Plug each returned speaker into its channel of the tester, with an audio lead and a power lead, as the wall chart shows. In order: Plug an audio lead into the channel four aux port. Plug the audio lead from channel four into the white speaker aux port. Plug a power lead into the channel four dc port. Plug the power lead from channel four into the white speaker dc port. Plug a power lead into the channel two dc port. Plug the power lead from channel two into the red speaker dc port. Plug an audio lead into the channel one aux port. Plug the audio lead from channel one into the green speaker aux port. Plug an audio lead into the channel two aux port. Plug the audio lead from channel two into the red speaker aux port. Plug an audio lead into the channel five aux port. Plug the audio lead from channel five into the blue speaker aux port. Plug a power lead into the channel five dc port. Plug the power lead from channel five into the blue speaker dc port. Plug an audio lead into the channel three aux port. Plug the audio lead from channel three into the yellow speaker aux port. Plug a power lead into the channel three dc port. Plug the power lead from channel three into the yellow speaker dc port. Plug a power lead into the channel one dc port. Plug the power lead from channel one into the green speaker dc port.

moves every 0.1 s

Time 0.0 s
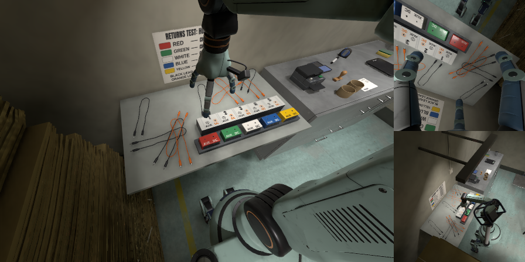C558 R514578333500600500405500470142t500418647i571541647m429541647e550505256

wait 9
R500501501t500501500i499500500m501500500
R502505508t500512500i490494500m510494500
R503510515500502500500
R503510515500507500500t500511499i491495499m509495499
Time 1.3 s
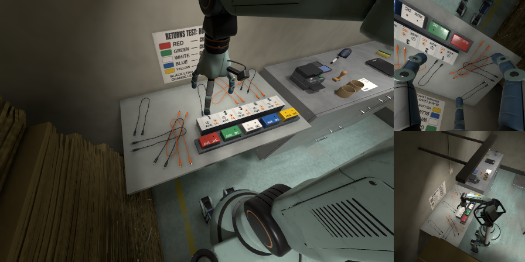C558 R515579336500600499404500471134t500425647i565538647m435538647e549506259

R502508511500512501500t500507499i491495499m509495499
R502506509500515501500t500506500i490495500m510495500
R502507510499517501500t500505500i490494500m510494500
R502508512499518501500t500506500i489494500m511494500
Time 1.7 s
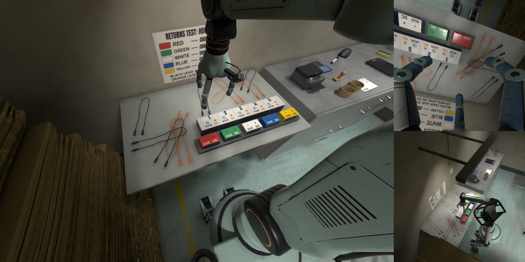C558 R516583341499600499400498492107t500436647i552530647m448530647e547506263

R503508512500519500500t500507500i490494500m510494500
R503508511500519500500t500508500i490494500m510494500
R503507511499518501500t500508500i490494496m510494496
R502507511499518501500t500508500i490494493m510494493
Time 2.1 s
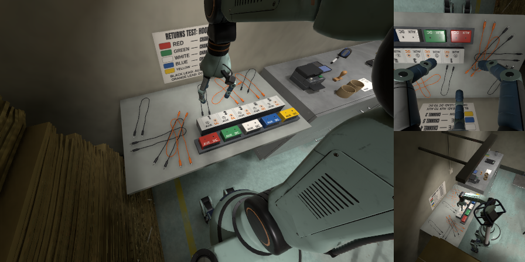C558 R517587346497600498402498520082t500445647i540523646m460523646e546507268

R502508511500518501500t500509500i489494488m511494488
R502508511500519501500t500510499i489494489m511494489
R503508511499519501500t500512494i490494493m510494493
R503508512499518501500t500512490i490494497m510494497
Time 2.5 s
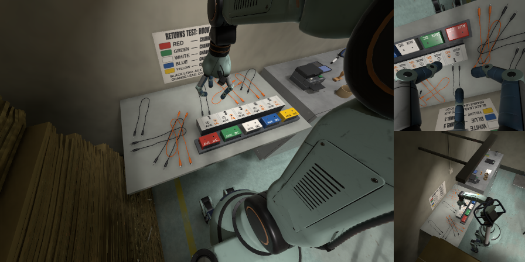C558 R518590350496600498410497544057t500455646i528516634m472516634e545508272

R502508512499518501500t500512488i495497499m505497499
R502508511499518500500t500511492i495497500m505497500
R503509511499518500500t500509496i496498500m504498500
R503509511500518501500t500507498
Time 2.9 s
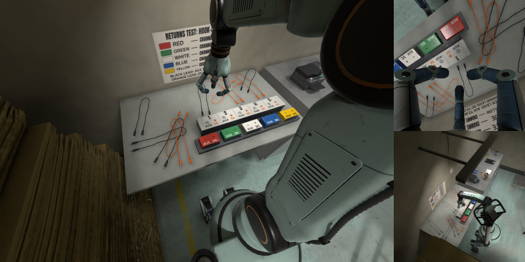C558 R519593355494600497425498566035t500470634i520512633m480512633e544510277

R502508511500518501500t500505499
R502508511499518501500t500504500i499499500m501499500
R502509512499519501500t500503499i499499499m501499499
R503509511499519501500t500507497i492495495m508495495
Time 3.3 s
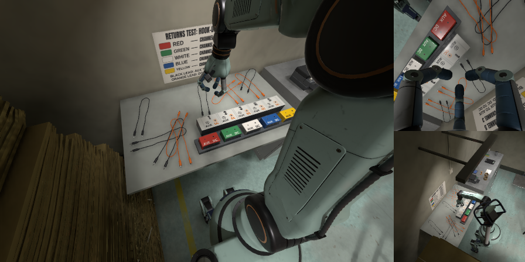C558 R520597361492600498449498586026t500477633i517510633m483510633e543511281

R503509511499518501500t500502499i496498498m504498498
R503509511499518501500t500506497i491495495m509495495
R502509511499519501500t500499502i504502503m496502503
R502509510499519501500i505503503m495503503
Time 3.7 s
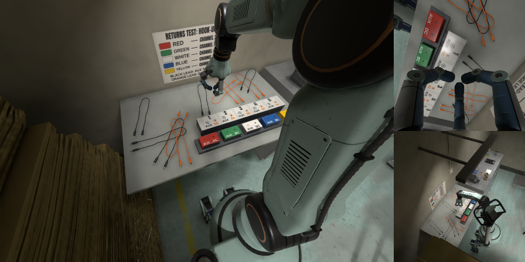C558 R521601366490600499475499597012t500483630i511506629m489506629e543513286

R502510510498518501500
R502510511498518501500
R503510511499518501500
R503510510499518501500
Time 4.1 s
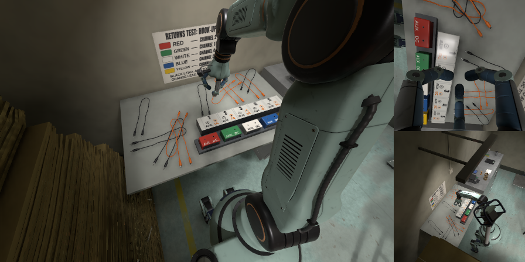C558 R522605370489599499503502600023t500480633i517510632m483510632e543515291

R502510509498518501500
R502511510498518501500
R502511510498518501500
R502511509498518501500
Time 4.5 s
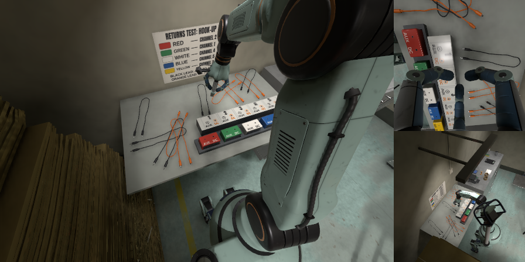C558 R523610374487599499530505595024t500480633i517510632m483510632e543518295

R502511509498519501500
R502512508498519501500
R502512508498518501500
R501512508498518501500
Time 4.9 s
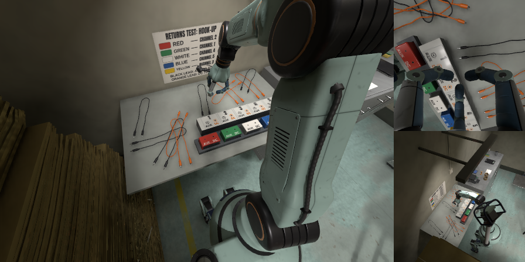C558 R524615378485599499555509583024t500480633i517510632m483510632e543520300

R501513507497518501500
R502514506497518501500
R502514505497518501500
R501514504496518500500
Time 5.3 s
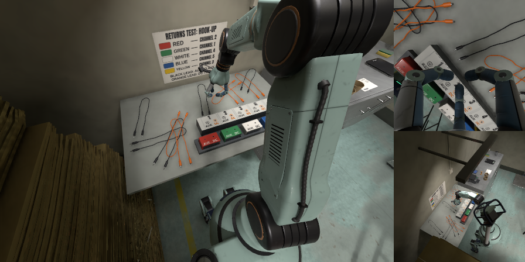C558 R524621381483599499575513565024t500480633i517510632m483510632e543523304

R500514503496518500500
R500515503496518501500
R501514503497518501500
R501514503497517500500
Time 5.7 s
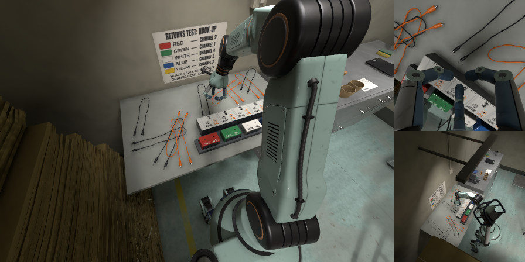C558 R524627382482598497590517541024t500480633i517510632m483510632e543526308

R501513502497515500500
R500508501498510500500
hold
R500500500
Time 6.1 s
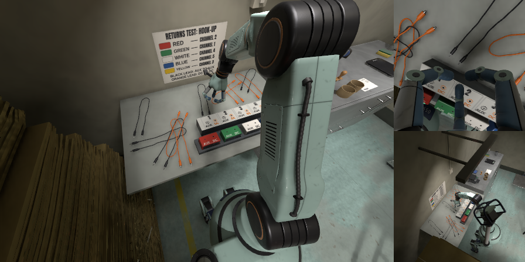C558 R525631383482598497595518526024t500480633i517510632m483510632e543528309

hold
hold
R500504501499505501500
R500509501498509501500
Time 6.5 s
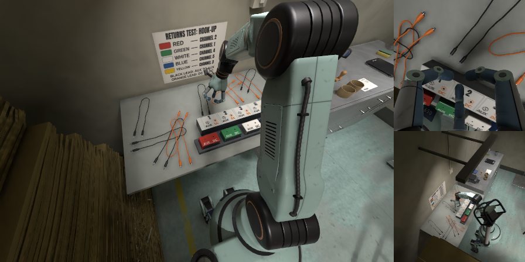C558 R525632383481598497596519522024t500480633i517510632m483510632e543528310

R501515501498506500500
R501518501
R500513501
hold
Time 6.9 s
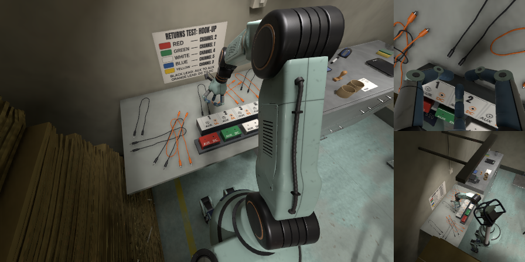C558 R525638384481598496596519518024t500480633i517510632m483510632e543531313

hold
hold
R499509503
R499519506500501499500
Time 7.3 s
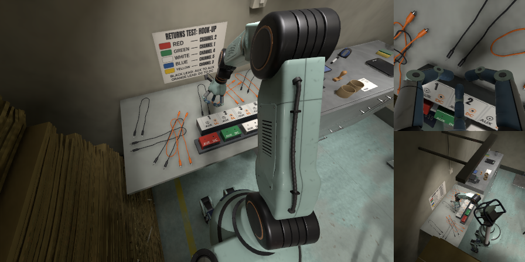C558 R524640385481598496596519518024t500480633i517510632m483510632e543531314

R498527509
R497530510501500499500
R497530509501499498500
R498528507
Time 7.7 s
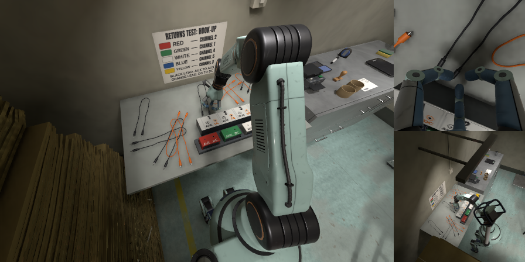C558 R524653388484599496597517518024t500480633i517510632m483510632e541539321

R499525506
R500521504
R500516502
R500511501
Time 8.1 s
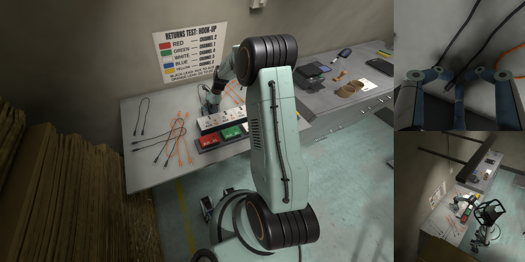C558 R523661390484599497597517518024t500480633i517510632m483510632e540545325

R500506499
hold
hold
R500504500m499501501
R500505500m498501501
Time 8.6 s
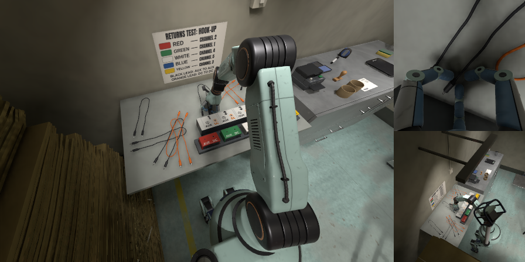C558 R523662390484599497597516518023t500480633i517509631m483509631e540545326

Ri501501502m498501502
hold
Rm498502503
Ri502502503
Rt500505500i497499502m502500502
R499505500m503499502
R499506500t500505500i497498501m503499501
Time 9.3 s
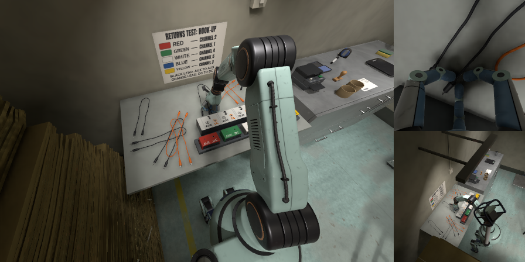C557 R523662390484599497597516518016t500484633i514508631m485508631e540545326

Rt500504500i496498501m503499501
R499506500t500504500m503499501
R499507500t500504500i497499502m503499502
Rt500499500i497499502
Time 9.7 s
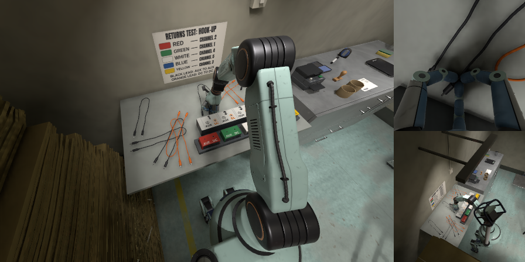C557 R523662391484599497597516518008t500488633i510505631m489506630e540546326

Rt500499500m502499502
R500507499i498499502m502499502
Ri498499502m502499502
Ri498499502m502500502
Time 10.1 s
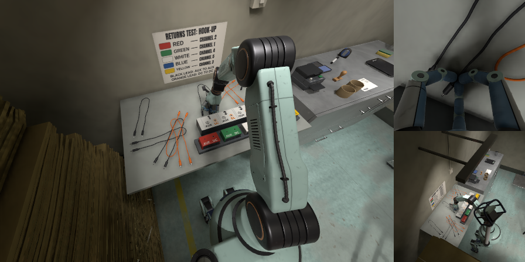C557 R524662391484599497597516518005t500486633i507503630m492504630e540546326

Ri498499502m502500502
Ri497500502m502499502
Ri497500502
Ri497500502m498502502
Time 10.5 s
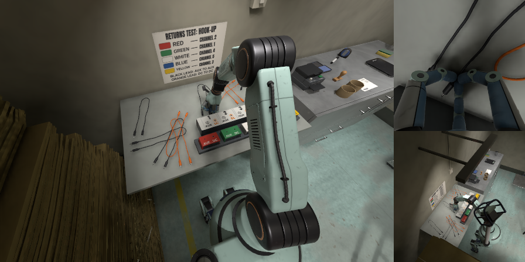C557 R524662391484599497597516518003t500486633i506502631m493503631e540546326

R498504499t500505498i497500499m503500499
R498500498t500511493i489495492m510495492
R499495498t500516488i483491484m517491485
R500489500t500516487i481490482m519489483
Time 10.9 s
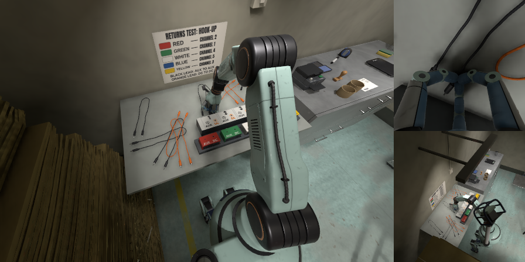C558 R523660390484599497597516518000t500489632i505502631m495503630e540545325

R500484500t500513490i485492487m514492488
R500483500t500509494i489494492m510495493
R500482500t500508495i491495494m508496495
R500484500
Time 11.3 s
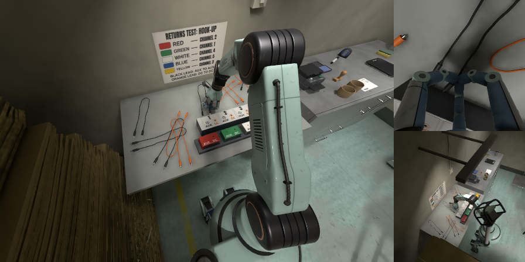C558 R523654390484599497597517518000t500489633i505503631m495503631e541541322

R500490500i490495493
hold
Rm509495494
hold
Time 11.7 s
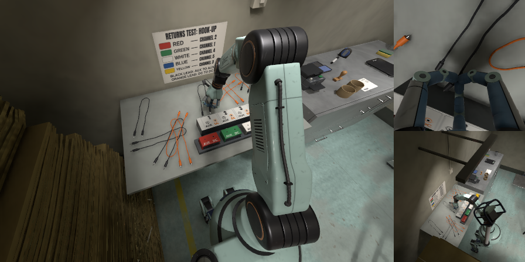C558 R523651390484599497597517518000t500489633i505503632m495503631e541540322

R501499500t500509493i488493491m510494492
R505492500501500499500t500511493i487493490m511494491
R510485500502500498500t500511492m512494490
R511483499505499496500
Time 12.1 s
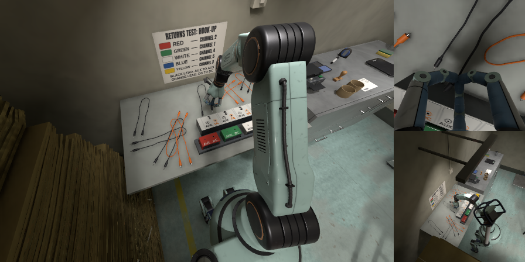C558 R526648390485599498597515519000t500489633i505503632m495503631e542538320

R511483499509498494500i487492489m512493490
R511481499513497492500
R513479498515496491500
R514477498516495492500t500512491i485492488m513492489
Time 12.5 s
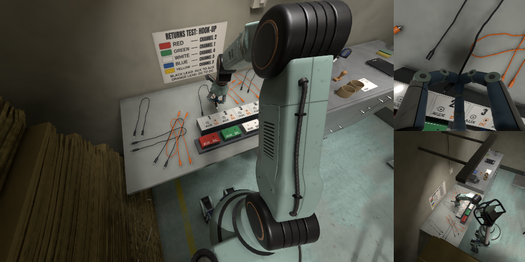C558 R532639390497598518597498525000t500489633i505503632m495503631e542529310

R514477499516495492500t500511492i487492489m512493490
R516476499516495493500
R517476498517495494500t500512491i485492488m513492489
R518476498517495495500t500511492i487492489m512493490
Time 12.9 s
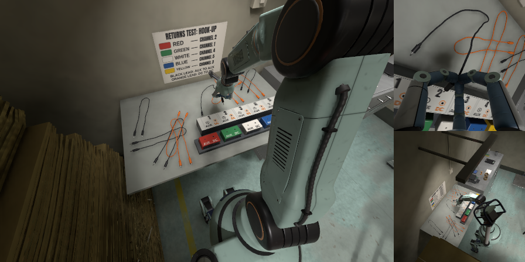C558 R539629390504591542594482530000t500489633i505503632m495503632e543519298

R519476498517495496500
R521475498518494497500
R523475498518494498500
R527474498518494499500
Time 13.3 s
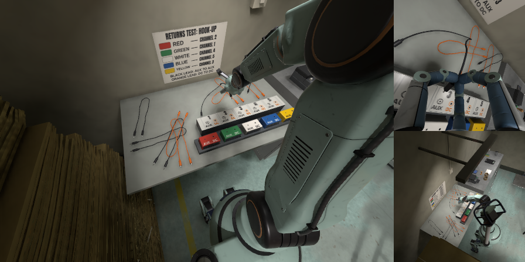C558 R548617390502576565590471532000t500489633i505503632m495503632e547513286

R531475498517494500500
R537476497517493502500
R542479496516492503500
R547488495514492505500t500513490i484491486m515492487
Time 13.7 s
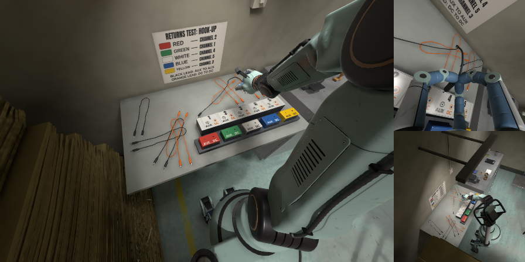C558 R564607389492558581588465533000t500489633i505503632m495503632e551510279

R551498494511492508500t500515488i482490483m517490484
R550509494508491511500
R545517495505490512500t500513491i484491487m514492488
R530523497502489513500t500510492i488493490m511494491
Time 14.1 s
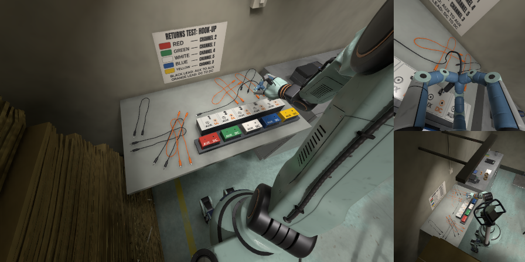C558 R583612386472547584587476542000t500490634i505503632m495503632e564515289

R515526499500488513500t500508494i491495493m508495494
R506524500499489511500t500505496i494497496m505497497
R503521500499491508500t500505497i495497497
R501520500500494505500i494497496
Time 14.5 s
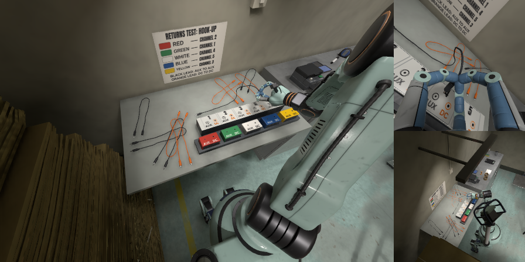C558 R586621386453542578582489556000t500489634i505503633m495503632e578525300

R501519500
R500512500i494497496m505498497
Rt500505496i494496496m505497496
Rt500506496i493496495m506497496
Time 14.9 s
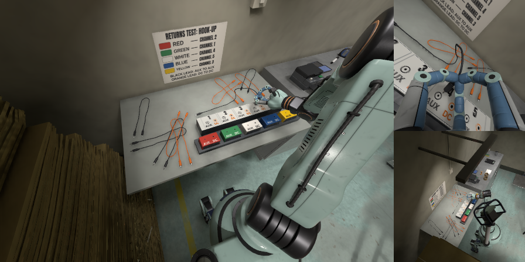C558 R586626386452541577582490556000t500489634i505503633m494503632e581528303

Rt500507495i492495494m507496495
Ri491495494
Rt500508494i491495493m508495494
R500504499t500505496i494497496m505497497
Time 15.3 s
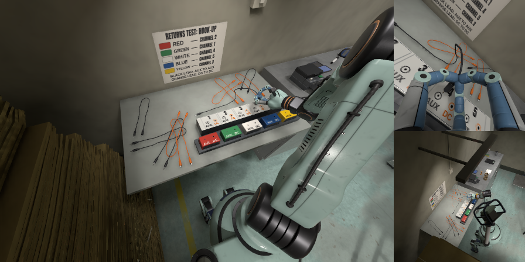C558 R586626386452542577582490556000t500489634i505503633m494503632e581528303

R500508498
R500510498
R500510499i493496495m506497496
R500510499t500506496
